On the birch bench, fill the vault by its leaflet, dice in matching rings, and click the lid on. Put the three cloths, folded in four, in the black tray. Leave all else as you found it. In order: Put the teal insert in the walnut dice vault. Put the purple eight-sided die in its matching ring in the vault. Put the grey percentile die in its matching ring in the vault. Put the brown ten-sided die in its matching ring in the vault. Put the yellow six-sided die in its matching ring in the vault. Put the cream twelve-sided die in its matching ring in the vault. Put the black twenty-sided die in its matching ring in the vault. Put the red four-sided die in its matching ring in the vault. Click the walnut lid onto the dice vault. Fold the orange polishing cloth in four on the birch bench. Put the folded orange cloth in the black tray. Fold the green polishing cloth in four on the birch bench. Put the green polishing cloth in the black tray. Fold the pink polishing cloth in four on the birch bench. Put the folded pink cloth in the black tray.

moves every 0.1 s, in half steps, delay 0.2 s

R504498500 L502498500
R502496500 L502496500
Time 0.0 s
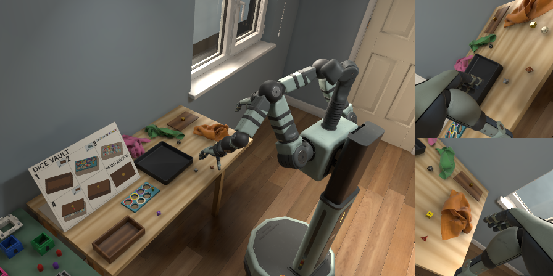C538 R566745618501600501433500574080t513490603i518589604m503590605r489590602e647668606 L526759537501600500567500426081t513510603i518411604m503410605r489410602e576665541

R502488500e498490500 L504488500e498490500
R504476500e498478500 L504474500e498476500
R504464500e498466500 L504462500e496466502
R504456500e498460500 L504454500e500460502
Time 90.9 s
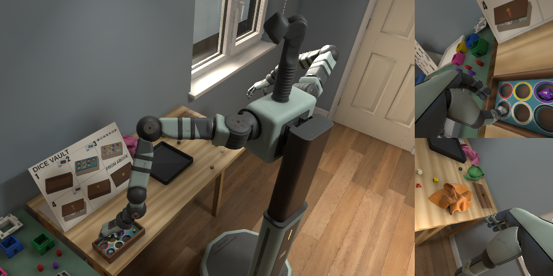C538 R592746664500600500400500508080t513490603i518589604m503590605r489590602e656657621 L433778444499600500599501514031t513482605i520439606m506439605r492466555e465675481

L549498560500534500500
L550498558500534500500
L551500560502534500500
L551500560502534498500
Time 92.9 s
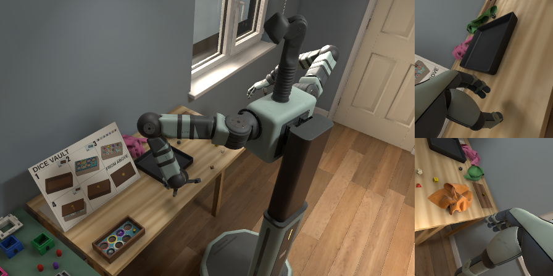C538 R593746664500600500400500508080t513490603i518589604m503590605r489590602e656657621 L484778509500600500544500410036t513485605i520436605m506436605r492466555e465675487

L548500558500534500500
L548500558500534500500
L551498560500534500500
L549498560500534500500e519490581
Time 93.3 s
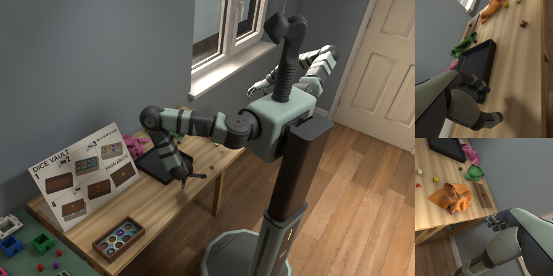C538 R593746664500600500400500508080t513490603i518589604m503590605r489590602e656657621 L494778522500600500520500402036t513485605i520436605m506436605r492466555e465676498

L549498560500534500500e526486585
L549500560500532500500e532486585
L549500560500532500500e538480584
L546498558500534500500e543476580
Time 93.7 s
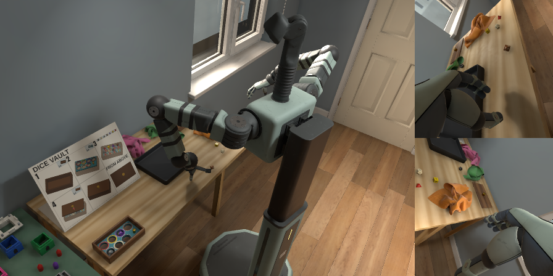C538 R593746664500600500400500508080t513490603i518589604m503590605r489590602e656657621 L505778535500600500495500400036t513485605i520436605m506436605r492466555e469674514

L546498558500534498500e549476576
L548498558500534498500e553478570
L549498560500534500500e557476566
L549500560500534500500e561480562
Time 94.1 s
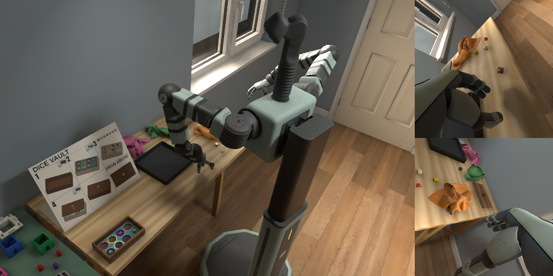C538 R593746664500600500400500508080t513490603i518589604m503590605r489590602e656657621 L515778548500600500471500404036t513485605i520436605m506436605r492466555e478670531

L546504558502530500500e558488556
L542520552502524500500
L538536548500516500500
L529542535500508500500
